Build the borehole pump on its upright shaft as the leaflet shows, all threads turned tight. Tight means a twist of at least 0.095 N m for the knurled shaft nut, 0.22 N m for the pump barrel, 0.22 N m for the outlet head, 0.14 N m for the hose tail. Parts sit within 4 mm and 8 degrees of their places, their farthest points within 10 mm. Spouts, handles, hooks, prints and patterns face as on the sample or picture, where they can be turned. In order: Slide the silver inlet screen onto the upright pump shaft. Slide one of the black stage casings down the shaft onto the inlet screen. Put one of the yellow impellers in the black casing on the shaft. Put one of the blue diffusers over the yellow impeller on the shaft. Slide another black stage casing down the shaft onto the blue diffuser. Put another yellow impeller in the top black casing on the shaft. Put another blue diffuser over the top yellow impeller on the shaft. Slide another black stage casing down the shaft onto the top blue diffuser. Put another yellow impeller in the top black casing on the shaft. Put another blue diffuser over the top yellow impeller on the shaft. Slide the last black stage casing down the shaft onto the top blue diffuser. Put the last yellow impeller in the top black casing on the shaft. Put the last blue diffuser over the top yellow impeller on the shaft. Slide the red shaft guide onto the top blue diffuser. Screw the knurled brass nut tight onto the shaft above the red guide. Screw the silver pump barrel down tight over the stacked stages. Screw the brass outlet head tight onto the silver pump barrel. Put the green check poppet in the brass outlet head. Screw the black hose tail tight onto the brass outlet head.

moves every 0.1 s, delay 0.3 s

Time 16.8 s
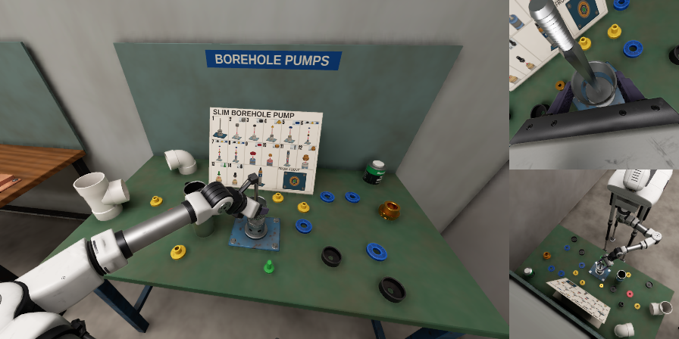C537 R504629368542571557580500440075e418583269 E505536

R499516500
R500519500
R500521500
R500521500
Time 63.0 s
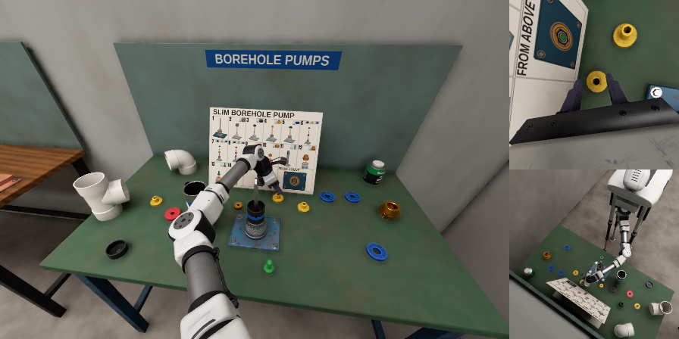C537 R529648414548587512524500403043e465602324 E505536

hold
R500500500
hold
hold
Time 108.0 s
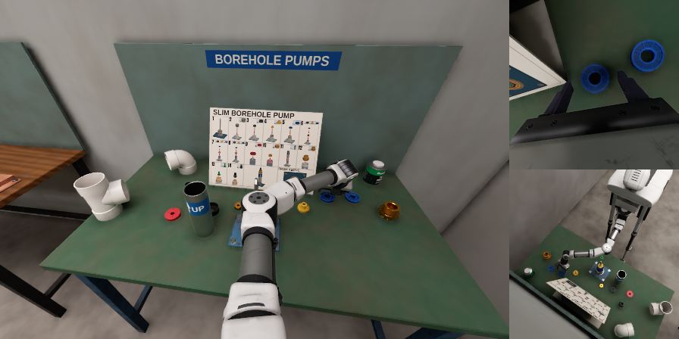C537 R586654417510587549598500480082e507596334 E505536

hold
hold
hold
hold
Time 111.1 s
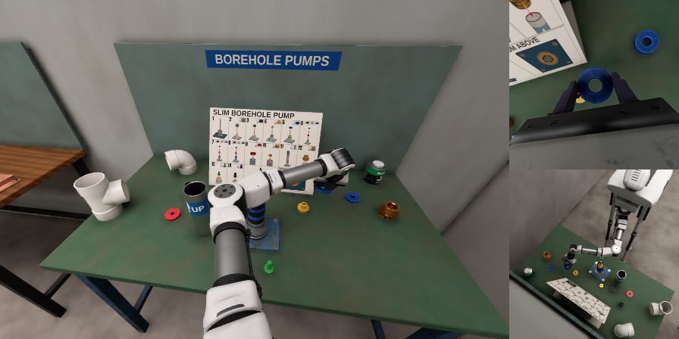C537 R567626400509586550598500482061e482585332 E505536

R464465484499498501500e469488488
R463466484
R462469483500499500500
R460470483500499500500
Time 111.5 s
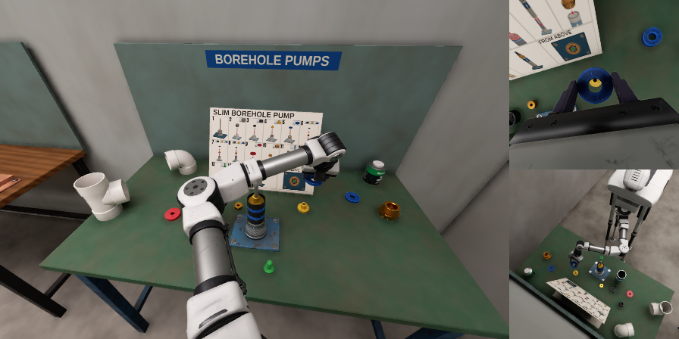C537 R552611393508586550599500484061e468579328 E505536

R459472482499498500500
R458474481
R457476481500499500500
R456479481500499500500
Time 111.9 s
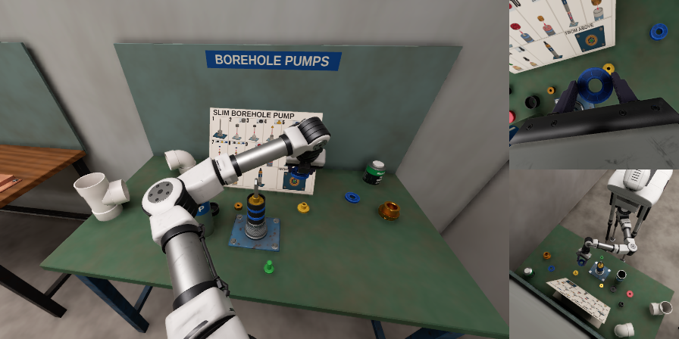C537 R537600386507586550599500486061e454574320 E505536

R455483480499499500500
R456489479499499500500
R459496479
R467501483500499500500
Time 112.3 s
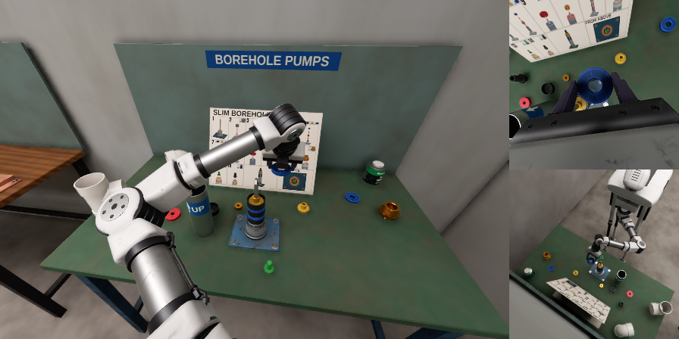C537 R518590377507586550599500487061e440572308 E505536

R478503489
R489503494e494508492
R496501498
hold
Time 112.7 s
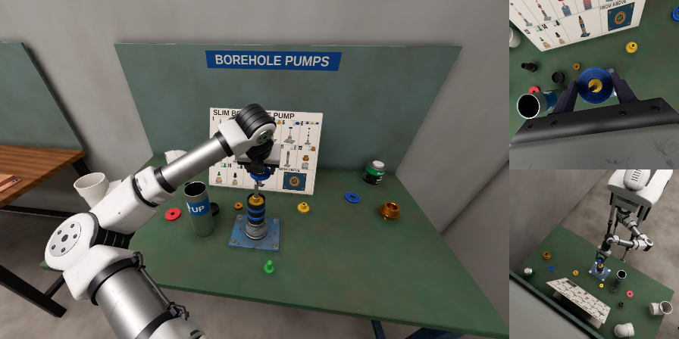C537 R504590369506586550599500488061e431576296 E505536

hold
hold
hold
hold
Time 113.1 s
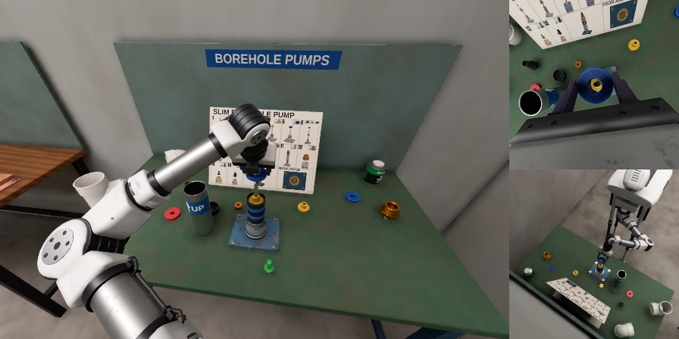C537 R503589369506586550599500488061e430576295 E505536

R501500500
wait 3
R499505501
R499511501
R499519501
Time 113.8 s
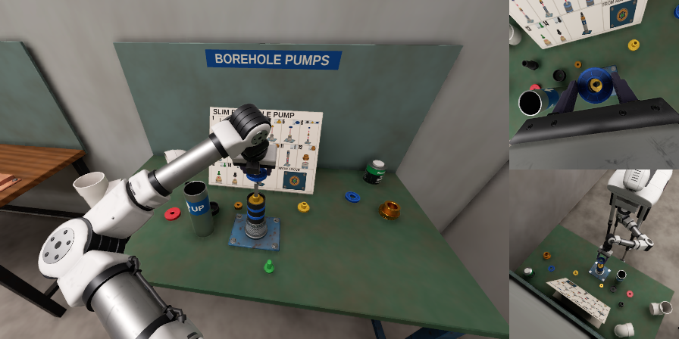C537 R503589369506586550599500488061e430576296 E505536

R500526500
R500531500
R500532500
R500528500
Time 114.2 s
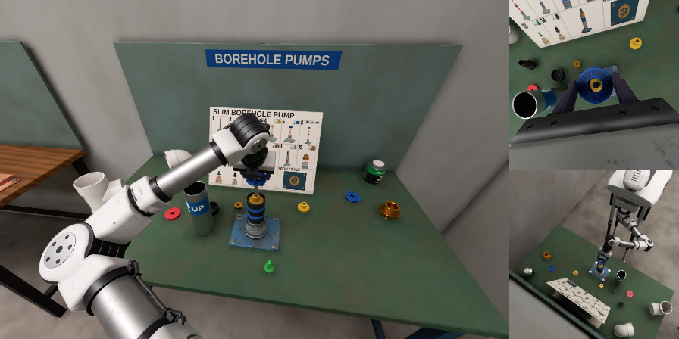C537 R503597369506586550599500488061e429580294 E505536

R500523500
R500516500
R499512500
R500509500
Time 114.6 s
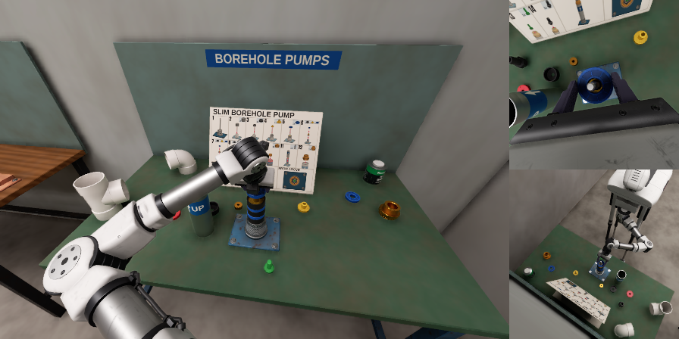C537 R503609369506586550599500488061e428587292 E505536

R500508500
R500505500
hold
hold
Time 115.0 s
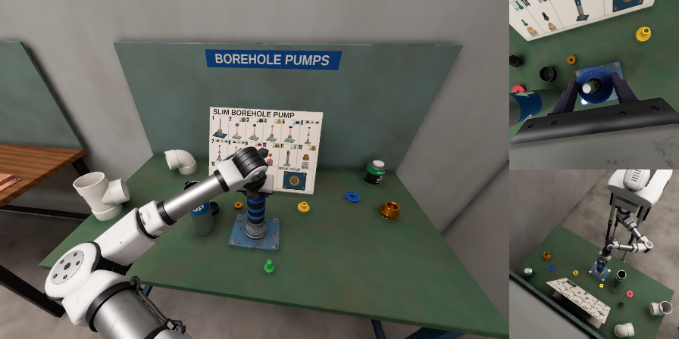C537 R503614369506586550599500488061e428590291 E505536

R500501500499500501519
hold
hold
R500501500
hold
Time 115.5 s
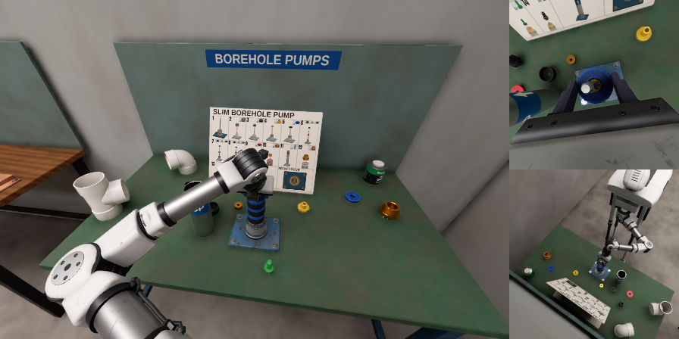C537 R503614369505587550599500488067e428590292 E505536

hold
R500497500
R500492500
R500483500
R500472500
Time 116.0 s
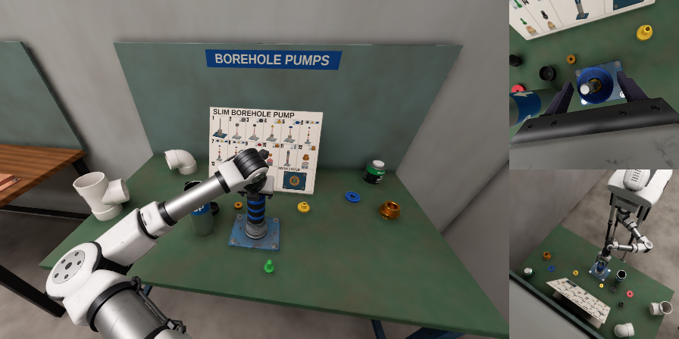C537 R503614369505587550599501488080e428589292 E505536

R500462499
R501456500
R501453500
R500452500
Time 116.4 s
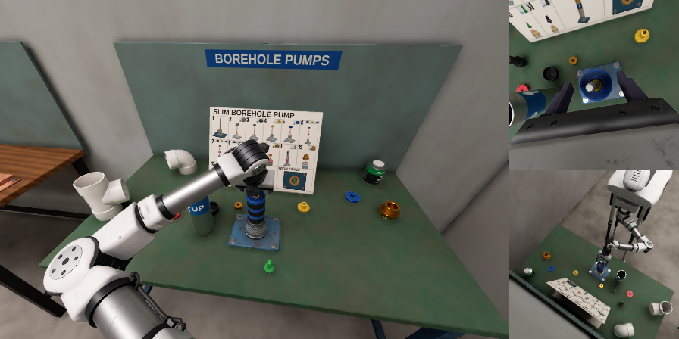C537 R503602369505587550599501488080e429583293 E505536

R500454500e507477507
R500459500
R501468500
R501479500e502481498
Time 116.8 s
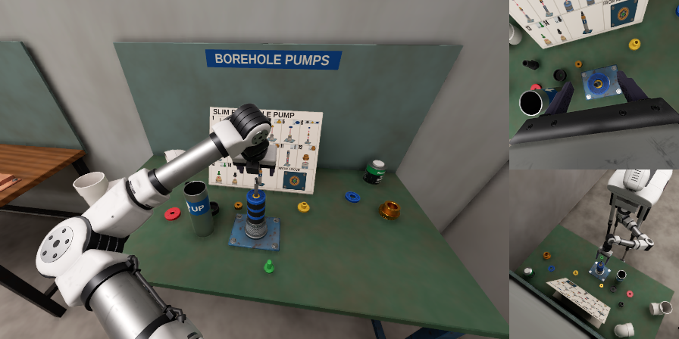C537 R503584369505587550599501488080e432571297 E505536

R500489500e499486495
R499496500
hold
hold
